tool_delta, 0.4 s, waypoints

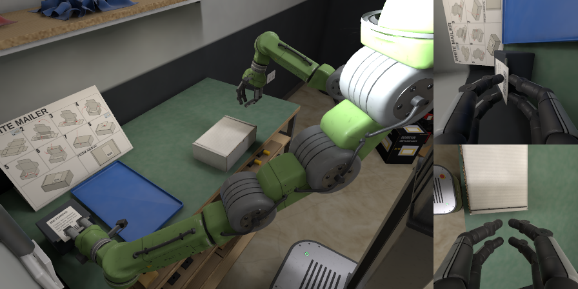R 106 566 998, -27 96 2, -79 -23 57, 9, tips 18 -12 146, 18 12 147, -18 12 147, -18 -12 147. L -414 643 427, -75 34 56, 27 94 -20, 7, tips 18 11 146, 18 -11 146, -18 -12 146, -18 12 146. Base. Camera 727, -2 62 78, 100 4 0

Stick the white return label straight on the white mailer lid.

R500501501500500500501i500500500m500500500r500499500 L500499501500500500493t500480488i500531481m500532481r500468481 B500500500
